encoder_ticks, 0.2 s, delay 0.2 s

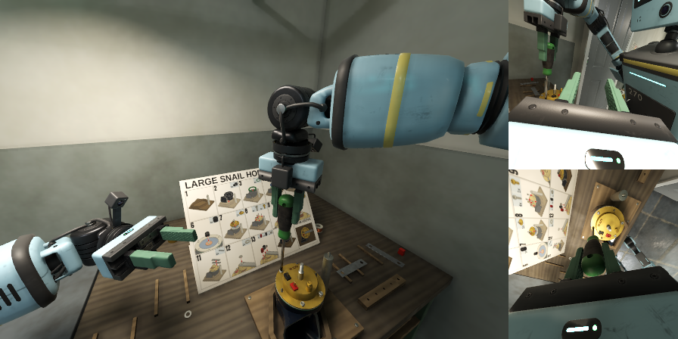R joints 159 12 -117 75 -49 86 85, 542 -66 253, 1 1 -100, -54 -84 -1, 32. L joints 99 55 -72 101 1 64 -92, 454 124 248, -30 -93 20, -95 30 0, 46. Torso joints 376. Base. Camera 218 0 469, 94 0 -34, 0 -100 0
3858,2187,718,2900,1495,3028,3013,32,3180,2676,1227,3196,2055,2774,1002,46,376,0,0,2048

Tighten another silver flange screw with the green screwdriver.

3895,2161,651,2893,1559,3003,3418,0,3180,2675,1227,3196,2055,2774,1002,46,376,0,0,2048
